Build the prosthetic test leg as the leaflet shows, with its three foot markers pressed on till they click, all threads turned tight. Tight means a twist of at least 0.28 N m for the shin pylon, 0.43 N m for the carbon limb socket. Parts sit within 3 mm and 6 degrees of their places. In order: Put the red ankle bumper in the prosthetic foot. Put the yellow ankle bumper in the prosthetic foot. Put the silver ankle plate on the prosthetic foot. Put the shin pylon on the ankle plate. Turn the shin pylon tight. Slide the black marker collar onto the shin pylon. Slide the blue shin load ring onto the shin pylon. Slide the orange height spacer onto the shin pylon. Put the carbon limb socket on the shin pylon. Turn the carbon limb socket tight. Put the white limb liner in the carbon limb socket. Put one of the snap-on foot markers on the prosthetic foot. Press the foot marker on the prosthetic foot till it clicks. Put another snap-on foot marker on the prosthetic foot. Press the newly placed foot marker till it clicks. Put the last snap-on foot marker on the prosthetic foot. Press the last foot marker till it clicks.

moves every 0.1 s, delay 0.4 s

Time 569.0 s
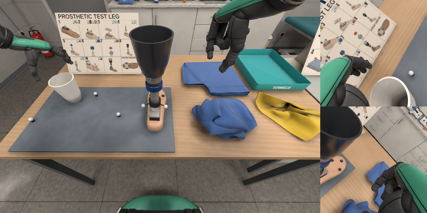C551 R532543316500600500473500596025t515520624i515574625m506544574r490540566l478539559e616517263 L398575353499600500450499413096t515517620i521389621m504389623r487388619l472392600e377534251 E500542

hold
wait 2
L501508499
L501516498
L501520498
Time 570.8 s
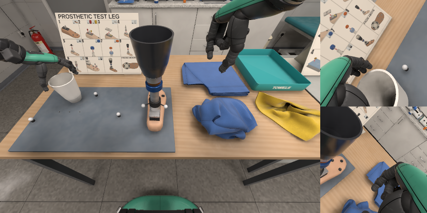C551 R532543316500600500473500596025t515520624i515574625m506544574r490540566l478539559e616517263 L398587352499600500450499413096t515517620i521391623m504390623r487390620l472395601e376536250 E500542

Li500505500m500506500r500505500l500496498
Lt500496501i500505500m500506500r500505500l500497499
Lt500493501i500504500m500505500r500505500l500496498
Lt500495500m500506500r500505500
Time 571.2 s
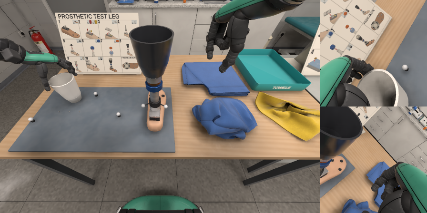C551 R532543316500600500473500596025t515520624i515574625m506544574r490540566l478539559e616517263 L398587352499600500450499413096t515511623i521398625m504397625r488397622l473403606e376536250 E500542

Lt501500500i499500500m500505500r500505500l500503501
Lt500496501i500503500m500501500r500504500l500506503
Lt500489502i500505501r500503500l499506503
Lt500482502i500507501m500502500
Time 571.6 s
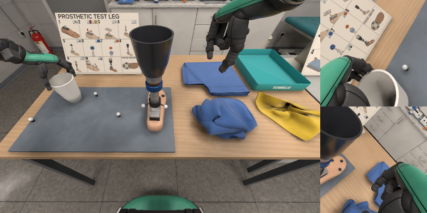C551 R532543316500600500473500596025t515520624i515574625m506544574r490540566l478539559e616517263 L398587352499600500450499413088t515507624i521403625m504403625r488404622l473400604e376536250 E500542

Lt500483502i500508501m500504500
Li500510501m500506500r500503500
Lt499486502
Li499510501
Lt499485502
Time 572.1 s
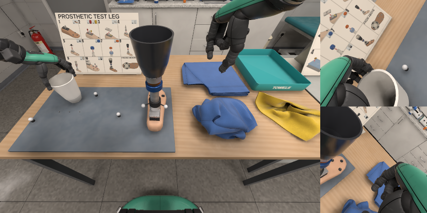C551 R532543316500600500473500596025t515520624i515574625m506544574r490540566l478539559e616517263 L398587352499600500450499413086t515505624i521403625m504404625r488408621l472407608e376536250 E500542

L500498500
L501489500
L503478499
L510470497e500492500
L518466494500501500500e500491500
L527462492500502500500e500490499
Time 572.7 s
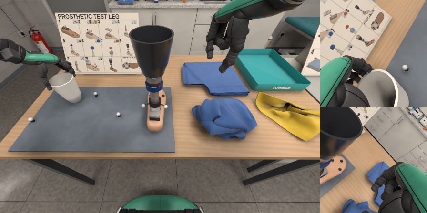C551 R532543316500600500473500596025t515520624i515574625m506544574r490540566l478539559e616517263 L398586352499600499450499413085t515505624i521404625m504405625r487409621l472407608e376536250 E500542

L532461490500502500500
L535459490500502500500
L535459489500502499500
L535459489500502499500
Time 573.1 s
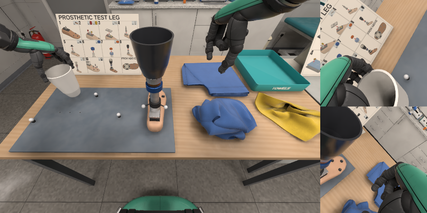C551 R532544316500600500473500596025t515520624i515574625m506544574r490540566l478539559e616517263 L404574351499600500449499414085t515505624i521404625m504405625r487409621l472408608e376534250 E500542

L535459489500502500500
L535459489499502500500
L535459489499502500500e508484515
L535460489500502500500e511481514
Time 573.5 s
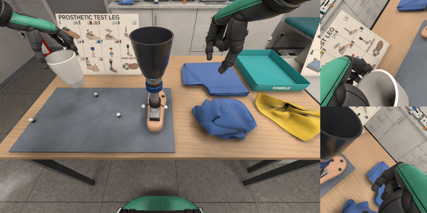C551 R532544316500600500473501596025t515520624i515574625m506544574r490540566l478539559e616518263 L419556347499600501447500415085t515505624i521404625m504405625r487409621l472408608e377531251 E500542

L535460489500502500500
L534460489500502500500
L535458490500502499500
L535460490500502499500
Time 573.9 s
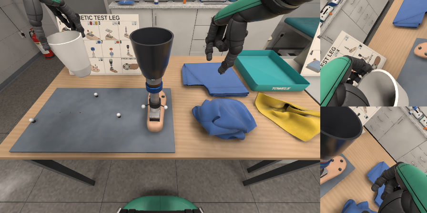C551 R532544316500600500473500596025t515520624i515574625m506544574r490540566l478539559e616518263 L434539342499600500445500417085t515505624i521404625m504405625r487409621l472408608e380526257 E500542

L535460489500502500500
L535459488500503500500e523474515
L535460489e525473513
L537464488500502500500e527473512
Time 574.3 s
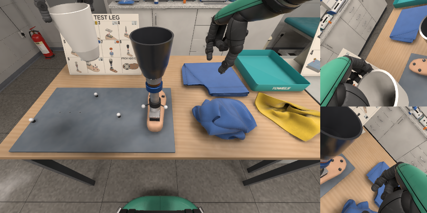C551 R532544316500600500473500596025t515520624i515574625m506544574r490540566l478539559e616518263 L449522338500600500442500418085t515505624i521404625m504405625r487409621l472408608e386517264 E500542

L541469487500502500500
L546478486500502500500
L549487485500502500500
L549496484500502500500
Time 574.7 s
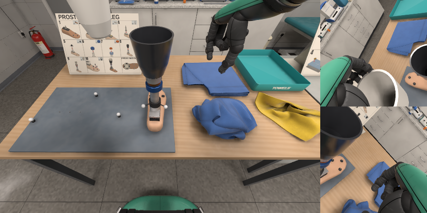C551 R532543316500600500473501596025t515520624i515574625m506544574r490540566l478539559e616517263 L464504333500600500440500420085t515505624i521404625m504405625r487409621l472408608e395507270 E500542

L544505485500502499500e519491506
L529518490
L513530495
L503536499
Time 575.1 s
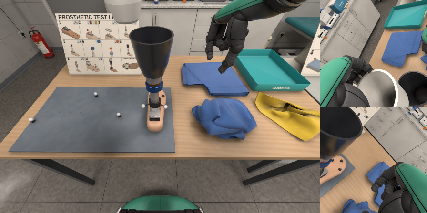C551 R532543316500600500473500596025t515520624i515574625m506544574r490540566l478539559e616517263 L484496327499600500437499422085t515505624i521404625m504405625r487409621l472408608e408498276 E500542

L499536500
L499530500
L500522499e492507499
L501512499
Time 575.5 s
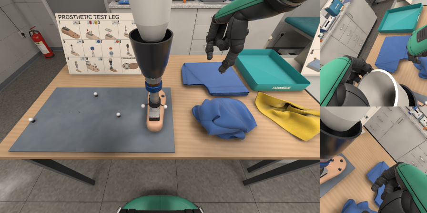C551 R532543316500600500473500596025t515520624i515574625m506544574r490540566l478539559e616517263 L495505324500600500436500423085t515505624i521404625m504405625r487409621l472408608e411498278 E500542

hold
L499500500
hold
hold
